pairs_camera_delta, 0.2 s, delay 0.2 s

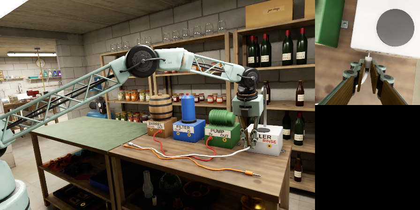R 458 186 1015, 20 93 32, 80 4 -60, 16. Base. Camera 1263, -8 -98 -17

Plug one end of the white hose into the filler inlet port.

position x=+12 y=-4 z=+15 rotation rx=+0.2 ry=+0.1 rz=-0.5 grip=-16 | base forward=+0 left=+0 turn_left=-0.1
